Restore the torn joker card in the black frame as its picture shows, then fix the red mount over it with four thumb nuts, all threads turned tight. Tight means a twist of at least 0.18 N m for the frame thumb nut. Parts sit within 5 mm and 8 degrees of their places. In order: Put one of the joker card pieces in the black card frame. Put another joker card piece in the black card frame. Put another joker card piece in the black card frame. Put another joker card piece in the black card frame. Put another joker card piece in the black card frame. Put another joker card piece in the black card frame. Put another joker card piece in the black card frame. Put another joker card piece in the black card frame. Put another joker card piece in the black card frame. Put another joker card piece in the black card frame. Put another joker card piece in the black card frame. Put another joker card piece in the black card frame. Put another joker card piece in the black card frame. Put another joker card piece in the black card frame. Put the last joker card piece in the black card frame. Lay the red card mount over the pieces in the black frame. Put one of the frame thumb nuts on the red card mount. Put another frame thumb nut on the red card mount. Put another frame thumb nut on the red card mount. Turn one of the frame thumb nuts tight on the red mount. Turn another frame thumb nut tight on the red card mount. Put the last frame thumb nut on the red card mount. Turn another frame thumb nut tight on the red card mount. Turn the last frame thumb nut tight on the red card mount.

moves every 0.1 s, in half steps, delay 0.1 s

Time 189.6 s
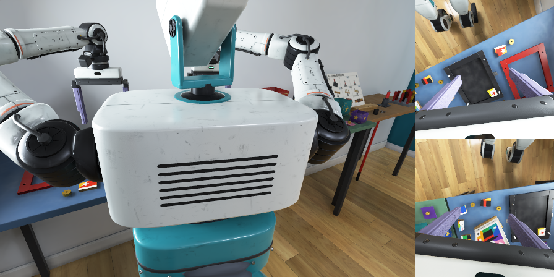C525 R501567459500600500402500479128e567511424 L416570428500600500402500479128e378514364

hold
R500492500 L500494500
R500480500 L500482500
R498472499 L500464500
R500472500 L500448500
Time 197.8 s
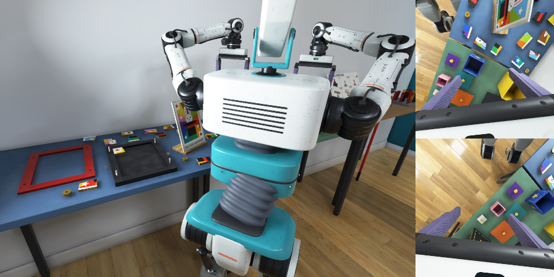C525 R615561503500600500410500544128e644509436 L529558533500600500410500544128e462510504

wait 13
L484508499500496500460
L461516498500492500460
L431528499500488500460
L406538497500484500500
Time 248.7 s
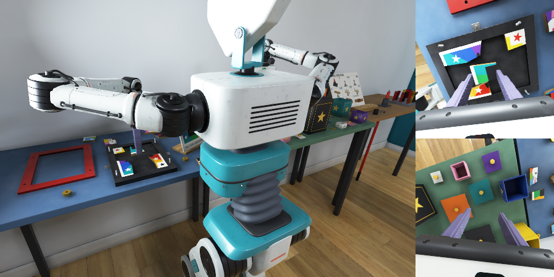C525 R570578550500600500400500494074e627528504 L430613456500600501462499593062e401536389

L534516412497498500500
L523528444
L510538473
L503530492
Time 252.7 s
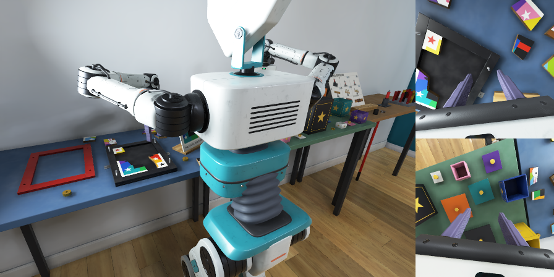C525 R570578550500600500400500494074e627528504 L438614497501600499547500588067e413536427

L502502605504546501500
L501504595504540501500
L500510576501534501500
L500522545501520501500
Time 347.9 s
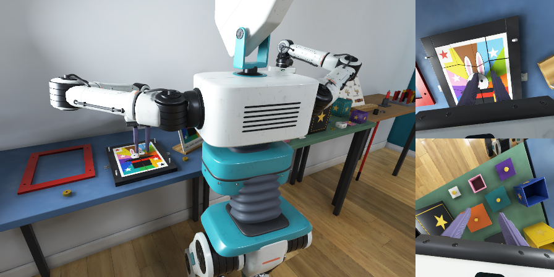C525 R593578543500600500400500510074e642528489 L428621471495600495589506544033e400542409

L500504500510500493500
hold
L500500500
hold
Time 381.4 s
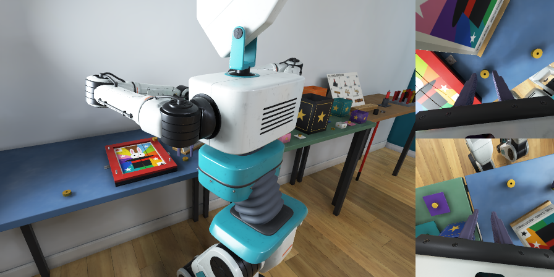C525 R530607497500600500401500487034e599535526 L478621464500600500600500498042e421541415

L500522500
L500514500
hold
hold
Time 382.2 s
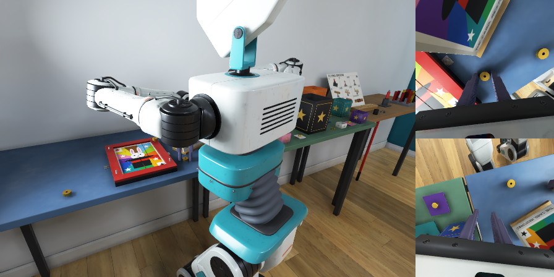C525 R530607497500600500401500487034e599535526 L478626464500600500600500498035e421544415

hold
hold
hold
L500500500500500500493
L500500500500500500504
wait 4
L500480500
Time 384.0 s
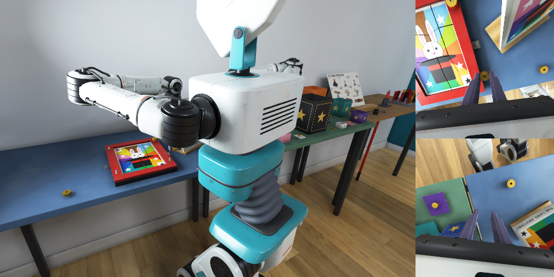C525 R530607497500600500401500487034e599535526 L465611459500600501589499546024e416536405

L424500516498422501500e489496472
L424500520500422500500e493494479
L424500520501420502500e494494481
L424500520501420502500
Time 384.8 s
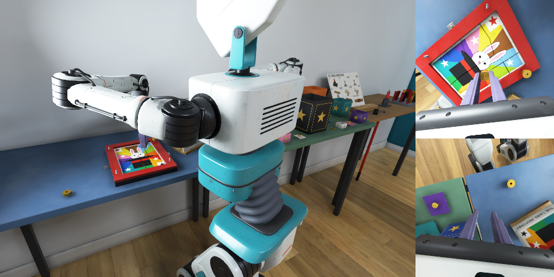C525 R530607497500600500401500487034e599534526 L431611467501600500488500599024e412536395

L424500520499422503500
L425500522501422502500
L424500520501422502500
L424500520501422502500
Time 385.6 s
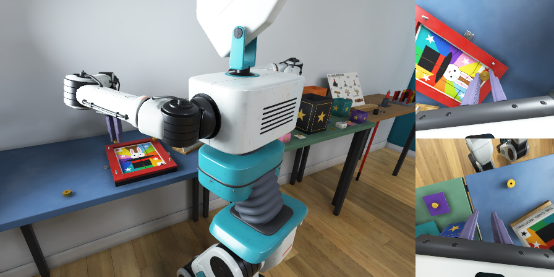C525 R530607497500600500401500487034e599534526 L398611476501600500403501525024e414538402

L464504505500462500500
L482506497498482501500
L494508490
L501506493501500502500
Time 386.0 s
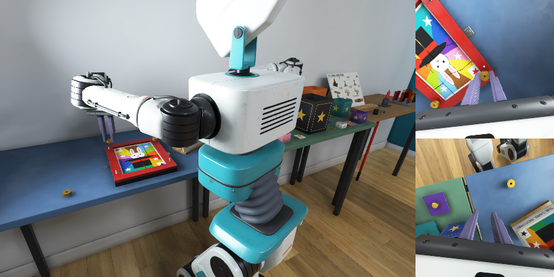C525 R530607497500600500401500487034e599534526 L392612477500600499400500501024e416540407

hold
hold
hold
hold
hold
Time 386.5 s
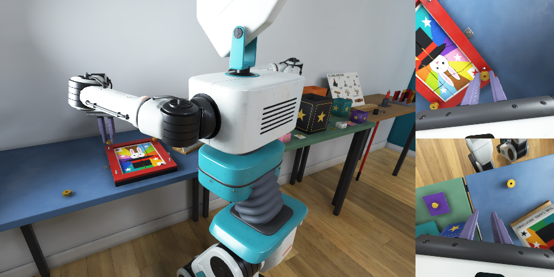C525 R530607497500600500401500487034e599534526 L392613476500600500400500501024e415540405

L501500497
L499502494
L498504492
L500506491
L501506490
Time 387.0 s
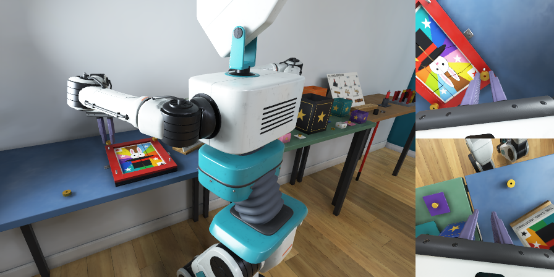C525 R530607497500600500401500487034e599534526 L391613475500600500400500501024e415540404

L500506491
L501506495
L501508497
L499510498
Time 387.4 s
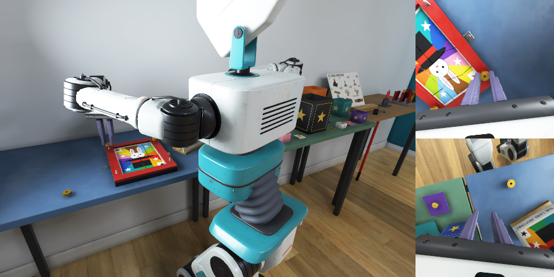C525 R530607497500600500401500487034e599534526 L392615473500600500400500501024e414540402

L499510498
L500510500
L500510500
L500508500
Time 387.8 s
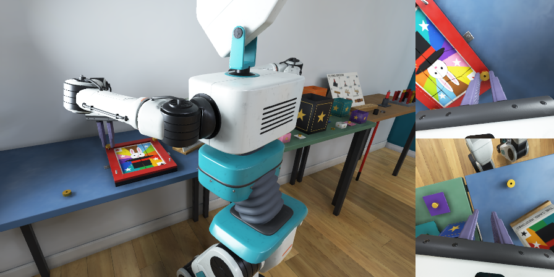C525 R530607497500600500401500487034e599534526 L391617473500600500400500501024e414541402

L500506500
L500504500
hold
hold
R489504481500504500508
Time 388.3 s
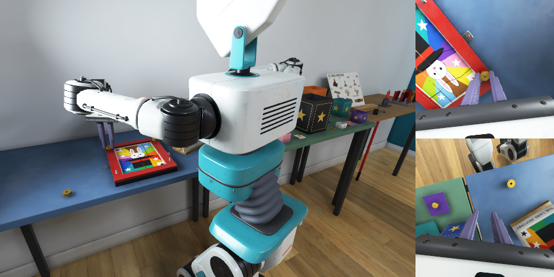C525 R530607497500600500401500487034e599534526 L392618473500600500400500501024e414542402

R477508460500508500500
R459514431500512500500e404468518
R444522410500516500500 Le501494502
R445530407500516500500
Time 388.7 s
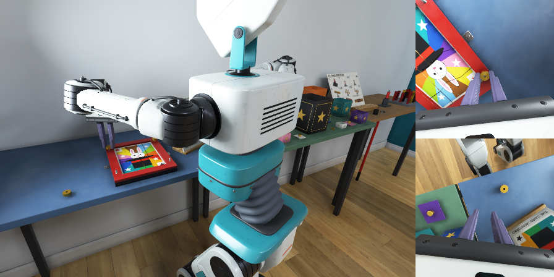C525 R525609489500600500400500493037e587531528 L392618473500600500400500501024e414542402

R452538419498514501500
R470544451
R487544482
R498528497
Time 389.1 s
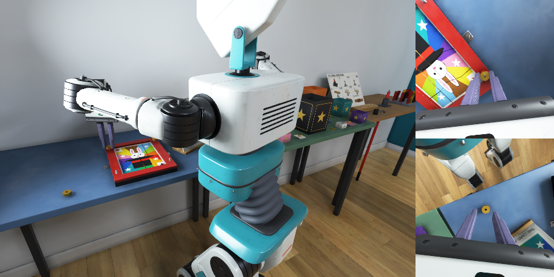C525 R515617472501600501400501502042e560529529 L392618473500600500400500501024e414541402

hold
hold
hold
hold
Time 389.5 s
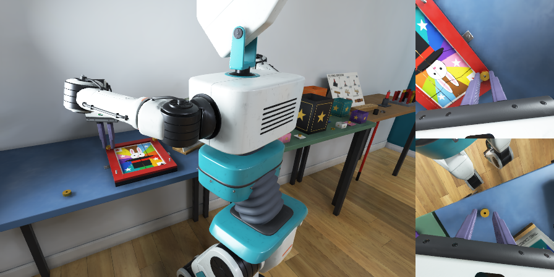C525 R515620472500600500400500502042e559532529 L392618473500600500400500501024e414541402

hold
R499512503500502500493
R499524503
R498526501
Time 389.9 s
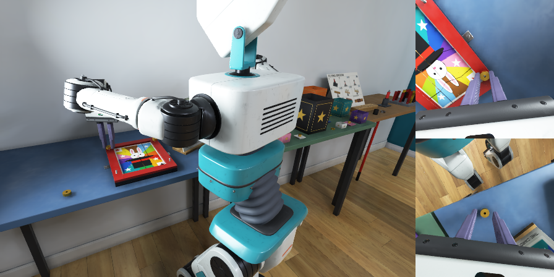C525 R515622472500600500400500503042e559532529 L392618473500600500400500501024e414541402

R500522500
R500512500
hold
hold
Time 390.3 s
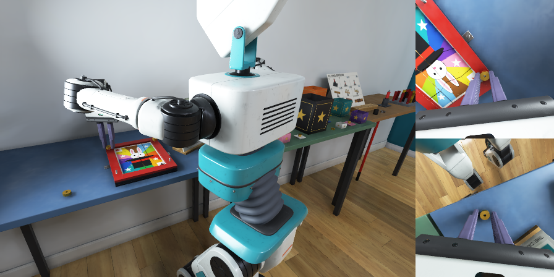C525 R515626472500600500400500503035e557535529 L392618473500600500400500501024e414541402

R500500500500500500483
hold
hold
hold
hold
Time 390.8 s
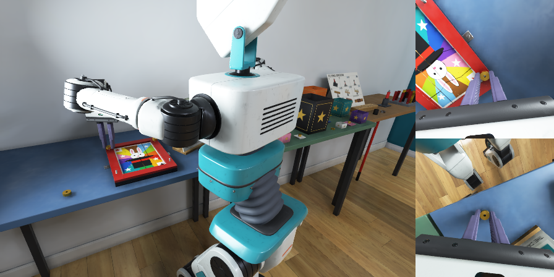C525 R515626472500600500400500503025e557535529 L392618473500600500400500501024e414541402

hold
R500480500500500500492
R499456498500498500500e509468495
R494438497500492500500e509456492
R484432496499482498500e501458490
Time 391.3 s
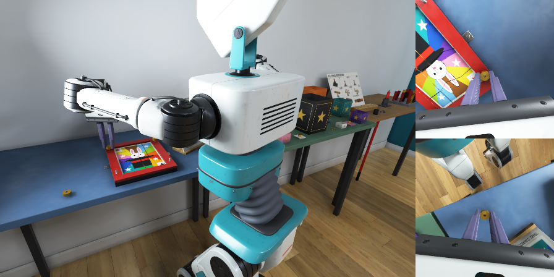C525 R515619472500600500400500501025e559532529 L392618473500600500400500501024e414541402

R464454486499462498500e470474487
R445482476500440500500e440490484
R433498471500426500500
R430500471500422500500
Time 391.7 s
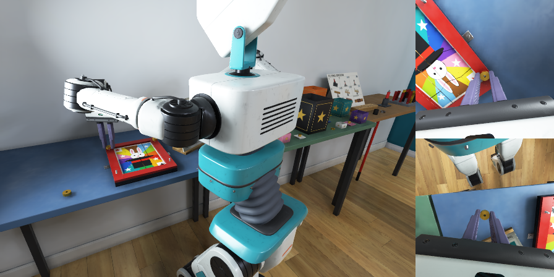C525 R506611468500600500406500467025e552526526 L392618473500600500400500501024e414541402

R430500471498422501500
R430500471499420503500
R430500471501420502500e437508469
R429500469501420502500e440508467
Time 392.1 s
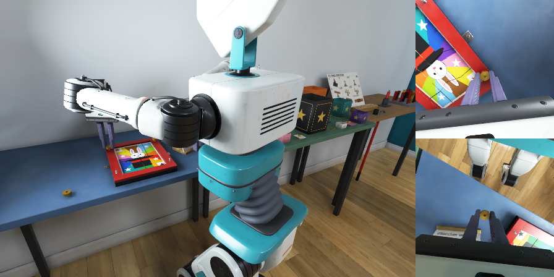C525 R490611462501600500441500420025e537529521 L392618473500600500400500501024e414541402

R429500469498420501500e443512465
R430502471498422501500
R430500471499422503500
R431500468501420502500
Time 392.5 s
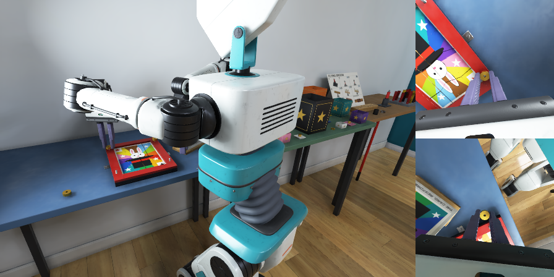C525 R475611455501600499496500400025e524531513 L392618473500600500400500501024e414541402

R430500471501422502500
R436500472499428503500
R455502482499444503500
R474504492501464502500
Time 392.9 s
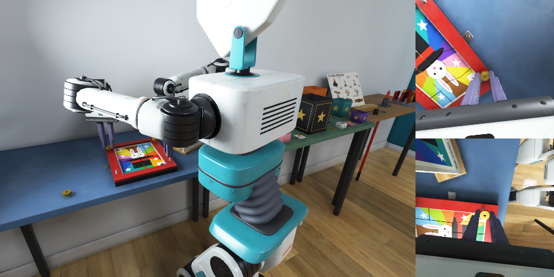C525 R461611449501600500550500413025e513535504 L392618473500600500400500501024e414541402

R493508499501484502500
R506510506
hold
hold
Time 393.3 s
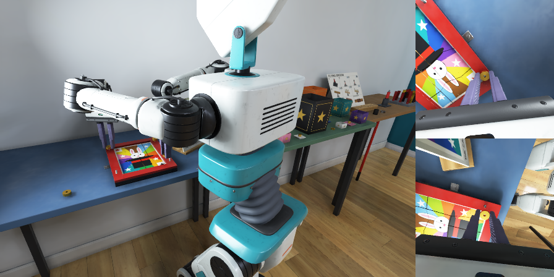C525 R460613449500600500559501419024e512537502 L392618473500600500400500501024e414541402

hold
R501500502
R504502502
R506504506
R506504506
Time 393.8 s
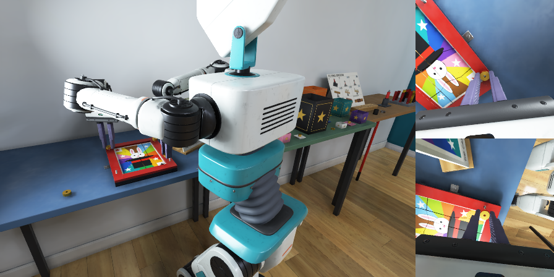C525 R461613449500600500559500419024e512537503 L392618473500600500400500501024e414541402

R507504508
R508504507
R507506505
R505508504499498498500
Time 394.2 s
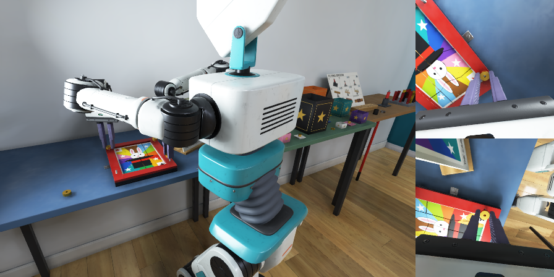C525 R462614451500600500559500419024e513537505 L392618473500600500400500501024e414541402

R502508503
R501510502500500500500
R501512502
R500512500
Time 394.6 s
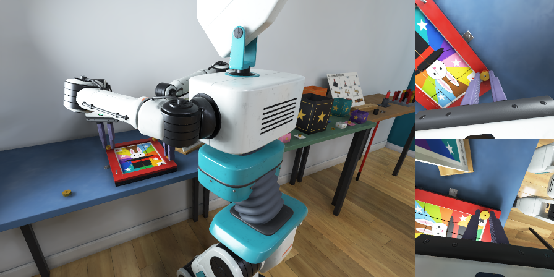C525 R463616451500600500559500420024e514538505 L392618473500600500400500501024e414541402

R500510500
R500508500
R498506501
hold
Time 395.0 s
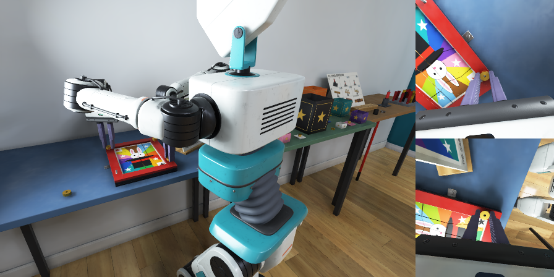C525 R463618451500600500559500420024e514539505 L392618473500600500400500501024e414541402

hold
R500504500500546500490 L500504500500546500490
R500504500500592500500e502488499 L500504500500592500500
R500504500500608500500 L500504500500610500500
R500504500500610500500 L498504501500610500500
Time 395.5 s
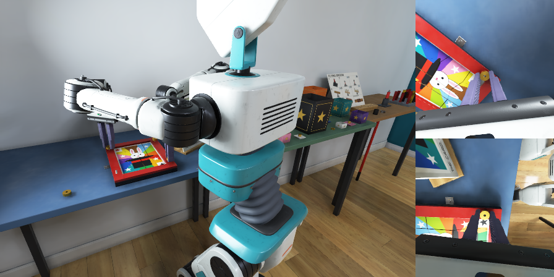C525 R463618451500600500530500405024e514538505 L392618473500600500406500534024e414542402

R500504500500612500500 L498504501500610500500
R500504500500612500500 L498504501500612500500
R500504500500610500500 L497504502500612500500
R500504500500610500500 L497504502500610500500
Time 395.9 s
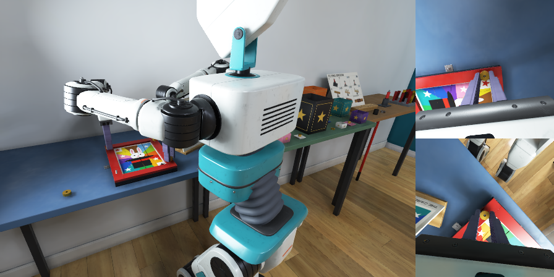C525 R463618451500600500450500414024e514536505 L392618473500600500461500592024e414543402

R500504500500610500500 L497504502500610500500
R500504500500610500500e501484497 L495504503503610501500
R500504500498612501500 L496504505503612501500
R500504500500612500500 L496504505500612500500
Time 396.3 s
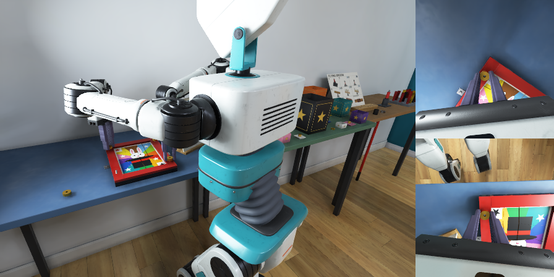C525 R463618451500600500402500478024e513534504 L392618472500600500541500591024e413544401

R500504500500610500500 L496504505500610500500
R500504500500610500500 L497504506503610501500
R500504500498610501500e501480495 L497504506503612501500
R500504500498610501500 L499504505502612499500
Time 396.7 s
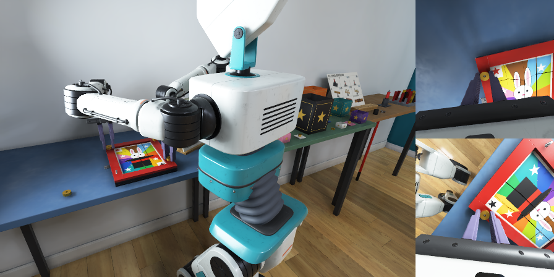C525 R463618451500600500418500558024e513531503 L392618472500600499595500531024e413545401

R500504500500610500500 L499504507502610499500
R500504500499608498500 L499504507502610499500e501496502
R500504500500608500500 L501504506502612499500
R500504500500610500500 L501504506502612499500
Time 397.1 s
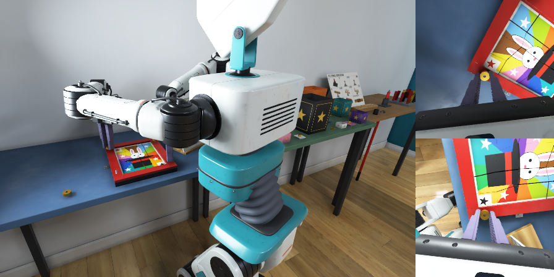C525 R463618451500600500487500599024e514527502 L391618472500600499587500451024e413545401

R500504500500610500500 L501504506501612497500
R500504500500610500500 L503504505501610497500
R500504500500610500500e497474483 L503504505501610497500
R500504500500610500500 L502504503502612499500
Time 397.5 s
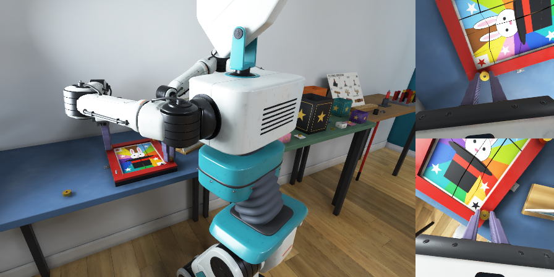C525 R463618451500600500564500577024e513523499 L391618473500600499523500403024e413545401

R500504500500610500500 L502504503502612499500
R500504500500610500500 L502504503499612498500
R500504500500610500500 L502504503499610498500
R500504500500602500500 L501504502500602500500
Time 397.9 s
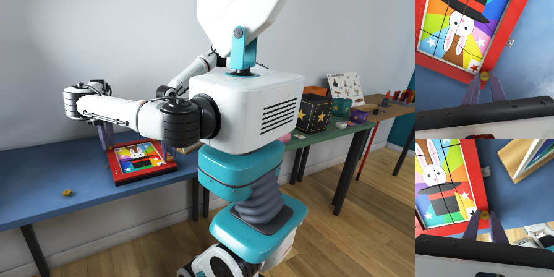C525 R463618451500600500600500504024e513517496 L391618473500600500444500417024e413546401

R500504500500564500500 L501504502500566500500
hold
hold
hold
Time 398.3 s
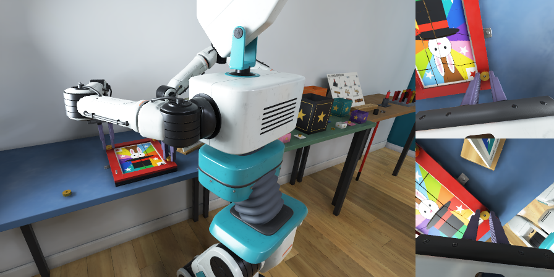C525 R463618451500600500590500457024e513514493 L391618473500600500412500453023e413546401

R500500500500500500500 L500500500
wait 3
R500500500500500500510 L500502500500500500510
R500500500500500500508
hold
hold
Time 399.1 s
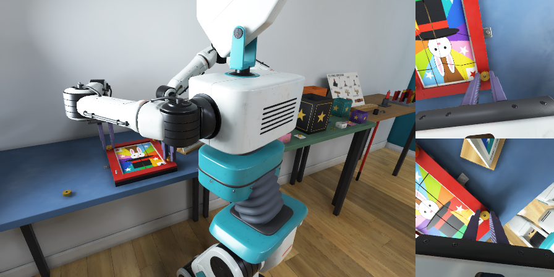C525 R463618451500600500590500456024e513514493 L391618473500600500411500453023e413546401

hold
hold
hold
hold
R498502501500482500500 L500500500500484500500
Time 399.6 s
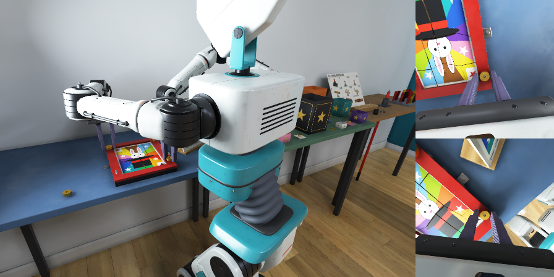C525 R463618451500600500590500456032e513514493 L391618473500600500411500453033e413546401

R500502500500436500500 L501500502500440500500
R500502500500400500500 L501502502500404500500
R500502500500386500500 L500502500500390500500
R500502500500384500500 L500500500500388500500
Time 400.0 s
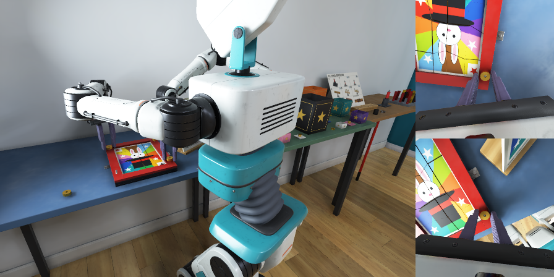C525 R463618451500600500600500497032e513517495 L392619473500600500437500423033e413546402

R500502500500384500500 L500500500502388499500
R500500500500384500500 L500500500502388499500
R500500500500386500500 L500500500500388500500
R500500500500386500500 L500500500500388500500
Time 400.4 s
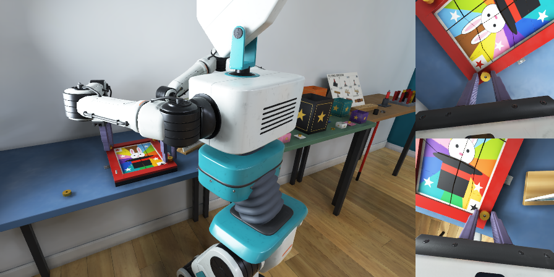C525 R463619451500600500566500575032e513523499 L391619473500600500516500401033e413546401

R500500500500384500500 L500500500500388500500
R500500500500384500500 L500500500500388500500
R500502500500384500500 L500500500500388500500e502490499
R500502500500386500500 L500500500500388500500
